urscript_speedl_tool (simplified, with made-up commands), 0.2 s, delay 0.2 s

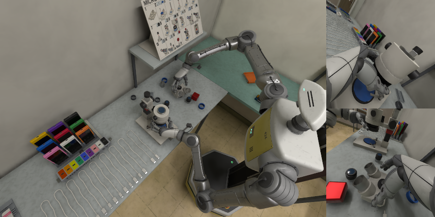R 195 924 806, 13 96 -23, -83 -2 -56, 104, tips 9 -10 133, 25 112 135, 7 113 136, -11 43 71. L 39 868 495, -39 22 89, 91 -1 40, 84, tips 10 2 134, 26 -98 136, 6 -99 135, -11 -46 60. Base. Camera 995, 6 83 55, 100 -7 0

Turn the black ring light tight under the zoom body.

right: speedl(in_tool([0.000, 0.000, 0.000, 0.00, 0.00, 0.00]), a=5)
right: rq_move(1)
right: set_thumb([0.000, 0.000, 0.000])
right: set_index([0.000, 0.000, 0.000])
right: set_middle([0.000, 0.000, 0.000])
right: set_ring([0.000, 0.000, 0.000])
left: speedl(in_tool([0.000, 0.000, 0.000, -0.67, -0.04, 0.17]), a=5)
left: rq_move(26)
left: set_thumb([0.001, -0.012, 0.000])
left: set_index([0.000, 0.000, 0.000])
left: set_middle([0.000, 0.000, 0.000])
left: set_ring([0.000, 0.001, 0.009])
set_base([0.000, 0.000, 0.00])
